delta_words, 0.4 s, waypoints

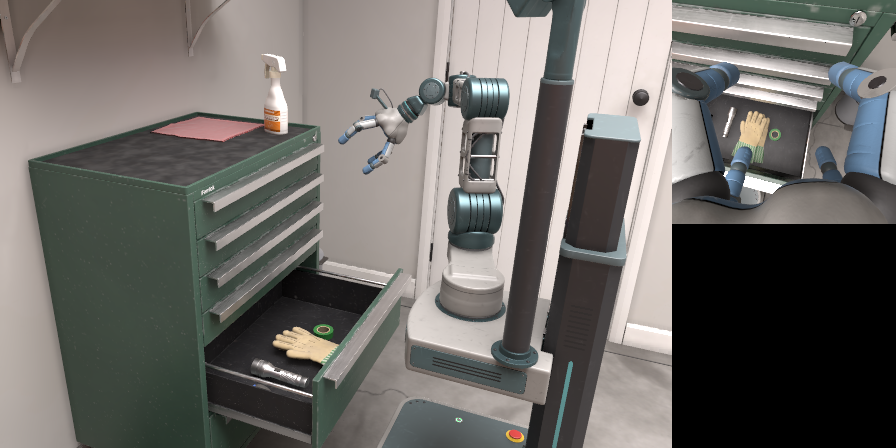R 74 430 1641, -74 66 12, 59 56 59, 126, tips 0 -73 157, 73 0 158, 0 72 157, -73 0 157. Camera 1006, 1 37 93, 100 -2 0

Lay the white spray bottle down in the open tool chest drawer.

R left 20 up 90 away 40 tipaway 2 cw 1 tipleft 11 open 1t500500500i500500500m500500500r500500500
